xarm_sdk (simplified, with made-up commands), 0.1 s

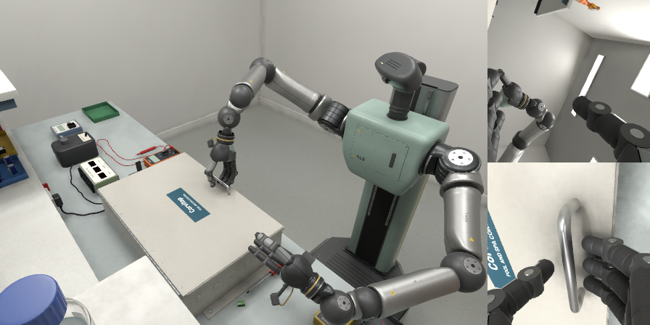R 609 -319 154, 32 10 -94, -95 3 -32, 27, tips 0 -24 144, 23 21 146, 0 21 146, -23 21 146. L 737 30 245, 20 -91 38, 33 42 84, 69, tips 0 13 145, 23 -74 147, 0 -74 147, -23 -74 147. Camera 1138 431 874, -54 -62 -57, -75 66 -1
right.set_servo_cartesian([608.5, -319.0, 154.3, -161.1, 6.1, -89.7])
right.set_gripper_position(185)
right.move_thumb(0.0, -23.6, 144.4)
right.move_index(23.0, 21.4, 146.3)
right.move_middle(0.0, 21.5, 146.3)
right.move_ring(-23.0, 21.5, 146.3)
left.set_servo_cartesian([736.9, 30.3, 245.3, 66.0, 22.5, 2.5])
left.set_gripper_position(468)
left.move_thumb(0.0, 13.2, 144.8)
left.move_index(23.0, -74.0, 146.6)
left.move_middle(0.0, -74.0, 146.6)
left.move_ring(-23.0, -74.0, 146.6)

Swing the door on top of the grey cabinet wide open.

right.set_servo_cartesian([609.0, -319.3, 151.7, -160.9, 6.1, -89.7])
right.set_gripper_position(151)
right.move_thumb(0.0, -18.7, 143.4)
right.move_index(23.0, 18.4, 146.3)
right.move_middle(0.0, 18.5, 146.3)
right.move_ring(-23.0, 18.5, 146.3)
left.set_servo_cartesian([736.9, 30.3, 245.0, 66.0, 22.5, 2.5])
left.set_gripper_position(469)
left.move_thumb(0.0, 13.3, 144.7)
